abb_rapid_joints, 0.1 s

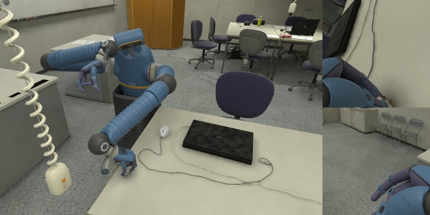R joints 128 13 -76 96 57 -116 143, 789 109 1078, 55 29 -79, 47 -88 0, 36, tips 16 5 144, 15 77 142, 6 35 80, -9 31 71. L joints 128 21 -130 52 -68 113 -36, 936 348 758, -12 -10 -99, 63 -78 0, 8, tips 16 -24 146, 14 -56 142, 6 -37 76, -9 -33 63. Torso joints 111. Camera 1554 717 1525, -82 -27 -51, -32 95 1
T_ROB_R: MoveAbsJ [127.7,12.9,-75.8,96.1,56.7,-116.0,143.1], vmax, fine, tool0;
T_ROB_R: g_MoveTo 36.0;
T_ROB_R: Set_thumb [15.6,4.6,143.6];
T_ROB_R: Set_index [14.9,76.6,142.2];
T_ROB_R: Set_middle [6.3,34.6,80.3];
T_ROB_R: Set_ring [-8.6,31.0,70.5];
T_ROB_L: MoveAbsJ [127.9,21.5,-130.4,51.7,-68.0,112.7,-35.6], vmax, fine, tool0;
T_ROB_L: g_MoveTo 8.0;
T_ROB_L: Set_thumb [16.1,-23.5,145.8];
T_ROB_L: Set_index [13.7,-55.7,141.8];
T_ROB_L: Set_middle [6.2,-37.3,75.6];
T_ROB_L: Set_ring [-8.7,-32.5,63.3];
Set_torso [111.0];

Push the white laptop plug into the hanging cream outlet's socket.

T_ROB_R: g_MoveTo 34.3;
T_ROB_R: Set_thumb [15.3,6.3,144.3];
T_ROB_R: Set_index [14.9,77.3,142.7];
T_ROB_R: Set_middle [7.2,34.5,80.4];
T_ROB_L: g_MoveTo 0.2;
T_ROB_L: Set_thumb [17.8,-53.3,142.8];
T_ROB_L: Set_index [19.6,-27.3,126.8];
T_ROB_L: Set_middle [6.2,-37.1,72.7];
T_ROB_L: Set_ring [-8.7,-33.0,61.7];
